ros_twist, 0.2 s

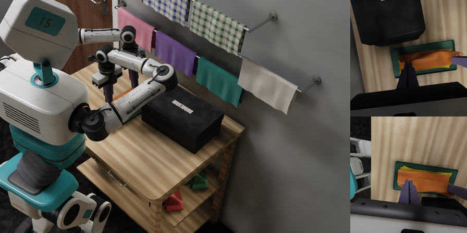R 357 -65 109, 2 0 -100, 97 -22 2, 2. L 513 -98 104, -5 -17 -98, -97 22 1, 2. Base. Camera -831 -996 1480, 64 32 -70, 51 -86 7

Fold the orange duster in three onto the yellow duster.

right_twist: {linear: {x: -0.012, y: -0.041, z: 0.009}, angular: {x: 0.00, y: 0.00, z: 0.00}}
right_gripper: {position: 0.000}
left_twist: {linear: {x: -0.008, y: -0.039, z: 0.008}, angular: {x: -0.06, y: 0.03, z: 0.00}}
left_gripper: {position: 0.000}
cmd_vel: {linear: {x: 0.000, y: 0.000}, angular: {z: 0.00}}
